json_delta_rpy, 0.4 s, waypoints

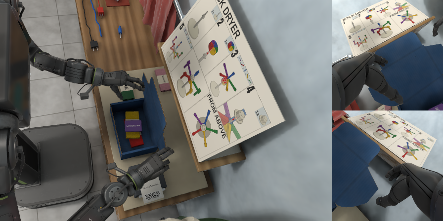R 491 -231 224, 68 31 -67, 61 28 74, 54, tips 13 6 105, 20 73 105, 5 73 105, -8 33 56, -17 33 50. L 426 21 221, 64 -31 -71, -74 3 -68, 81, tips 13 11 103, 20 -89 104, 5 -90 105, -9 -34 55, -18 -33 50. Base. Camera 306 -408 1056, 25 37 -90, 96 -20 18

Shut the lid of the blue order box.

{"right": {"position": {"x": 0.6, "y": -0.1, "z": -0.1}, "rotation": {"roll": -0.3, "pitch": 0.0, "yaw": -0.2}, "thumb": {"thumb_x": 0.0, "thumb_y": -0.6, "thumb_z": 0.0}, "index": {"index_x": 0.0, "index_y": 0.5, "index_z": 0.0}, "middle": {"middle_x": 0.0, "middle_y": -0.2, "middle_z": 0.0}, "ring": {"ring_x": -0.1, "ring_y": -0.1, "ring_z": -0.1}, "little": {"little_x": -0.6, "little_y": 0.1, "little_z": -0.2}}, "left": {"position": {"x": 14.1, "y": -47.3, "z": 57.0}, "rotation": {"roll": 3.6, "pitch": -18.9, "yaw": -3.5}, "thumb": {"thumb_x": 0.8, "thumb_y": 0.6, "thumb_z": -0.7}, "index": {"index_x": -0.1, "index_y": -0.1, "index_z": 0.3}, "middle": {"middle_x": 0.9, "middle_y": 0.6, "middle_z": -0.1}, "ring": {"ring_x": 0.0, "ring_y": 0.0, "ring_z": 0.1}, "little": {"little_x": 0.1, "little_y": 0.0, "little_z": 0.3}}, "base": {"forward": -0.3, "left": -0.1, "turn_left": 0.0}}
